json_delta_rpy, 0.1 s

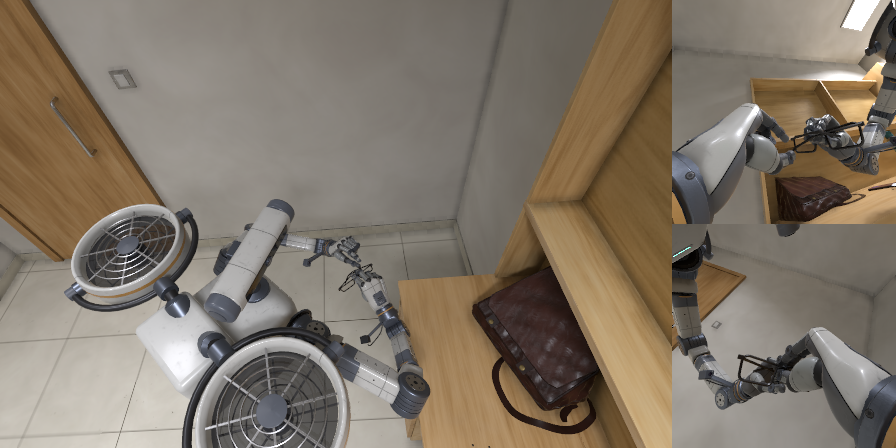R 334 -83 172, 27 93 -25, 7 25 97, 0, tips 15 41 124, 24 49 125, 6 48 125, -10 43 56, -22 42 51. L 381 -48 166, -2 -100 -4, -10 5 -99, 7, tips 15 -31 124, 15 -61 125, 6 -44 74, -10 -40 66, -22 -39 60. Camera -115 -557 1226, 41 49 -77, 69 -72 -9

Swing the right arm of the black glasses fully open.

{"right": {"thumb": {"thumb_x": 0.7, "thumb_y": 1.0, "thumb_z": -0.9}}}
